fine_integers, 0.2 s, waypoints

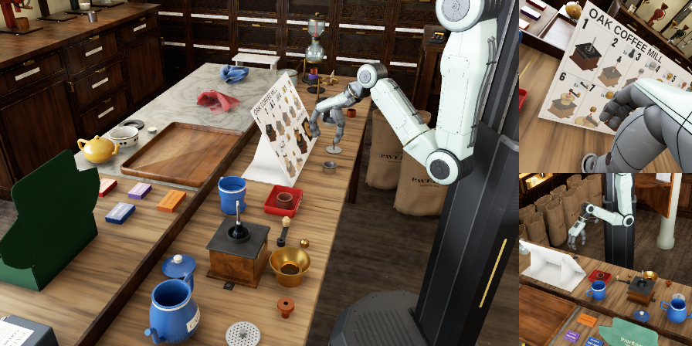R 305 -289 168, 1 0 -100, 68 -73 1, 60, tips 20 16 149, 31 95 150, 8 96 150, -13 48 80. Base. Camera 697 994 817, -11 -85 -52, -99 13 0
30481,-28878,16781,29226,11485,187,6015,1994,1627,14907,3093,9507,14972,779,9597,14990,-1339,4823,7961,0,0,0

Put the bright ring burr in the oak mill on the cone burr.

28352,-30846,17873,29948,9416,49,6006,2000,1628,14908,3092,9528,14974,776,9608,14989,-1345,4831,7933,2,0,-1
